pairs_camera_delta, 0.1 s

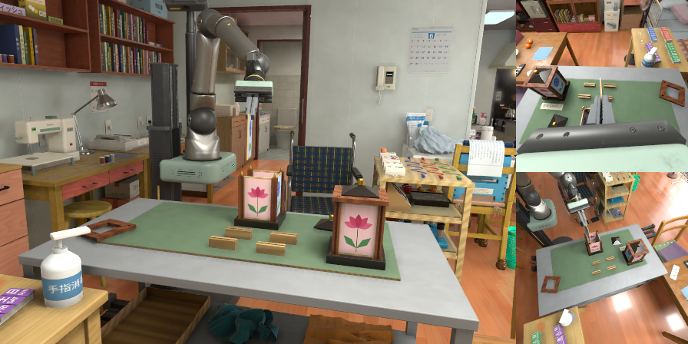R -21 -163 1125, -9 80 -60, -99 -4 9, 2. Base. Camera 395, 2 -98 -20

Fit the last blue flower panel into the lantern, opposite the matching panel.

position x=-6 y=+11 z=+32 rotation rx=+0.1 ry=+7.9 rz=+1.2 grip=-2 | base forward=+0 left=+0 turn_left=+0.0
